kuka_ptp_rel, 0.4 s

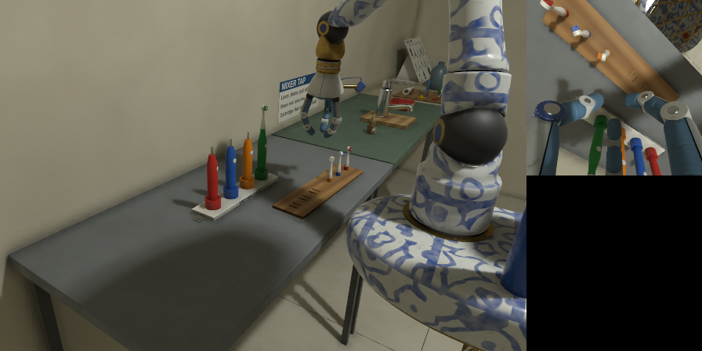R joints 63 16 40 116 -14 51 -113, 406 -184 968, 2 -1 -100, -12 99 -2, 29, tips 0 -23 147, 19 11 147, -20 11 147. Torso joints 514. Base. Camera 40 739 1274, 46 -79 -41, -86 -51 4

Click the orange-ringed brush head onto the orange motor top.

PTP_REL {A1 4.09, A2 6.59, A3 -0.80, A4 0.28, A5 -5.95, A6 -3.82, A7 -14.88}
GRIP(29.6)
